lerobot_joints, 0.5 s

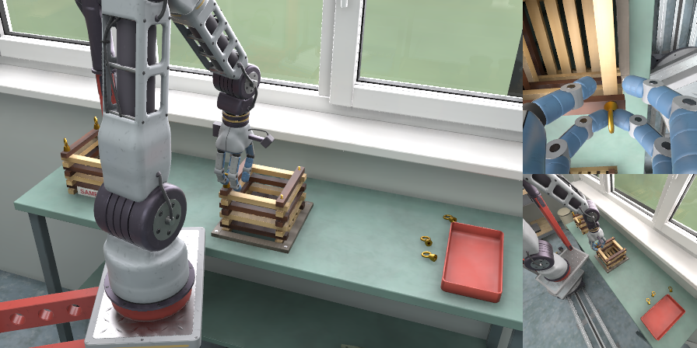R joints -55 2 141 5 37 167, 484 266 872, -4 3 -100, -44 -90 0, 23, tips 18 -20 147, 18 20 146, -18 9 146, -18 -7 145. Torso joints 296. Base. Camera 484 -894 1584, 5 86 -52, 100 -5 0
{"j1.pos": -55.0, "j2.pos": 2.4, "j3.pos": 140.5, "j4.pos": 4.9, "j5.pos": 37.4, "j6.pos": 167.5, "grip.pos": 19, "thumb_x.pos": 18.3, "thumb_y.pos": -19.7, "thumb_z.pos": 146.7, "index_x.pos": 18.4, "index_y.pos": 19.7, "index_z.pos": 146.4, "middle_x.pos": -18.4, "middle_y.pos": 8.7, "middle_z.pos": 145.7, "ring_x.pos": -18.4, "ring_y.pos": -7.3, "ring_z.pos": 145.1, "t1.pos": 296.0, "forward.pos": 0.0, "left.pos": 0.0, "turn_left.pos": 0.0}

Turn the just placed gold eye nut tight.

{"j1.pos": -56.4, "j2.pos": 3.2, "j3.pos": 138.6, "j4.pos": 3.6, "j5.pos": 39.3, "j6.pos": 144.8, "grip.pos": 12, "thumb_x.pos": 18.3, "thumb_y.pos": -14.8, "thumb_z.pos": 146.7, "index_x.pos": 18.4, "index_y.pos": 14.8, "index_z.pos": 146.4, "middle_x.pos": -18.4, "middle_y.pos": 15.1, "middle_z.pos": 147.0, "ring_x.pos": -18.4, "ring_y.pos": -15.0, "ring_z.pos": 146.4, "t1.pos": 296.0, "forward.pos": 0.1, "left.pos": 0.0, "turn_left.pos": 0.0}
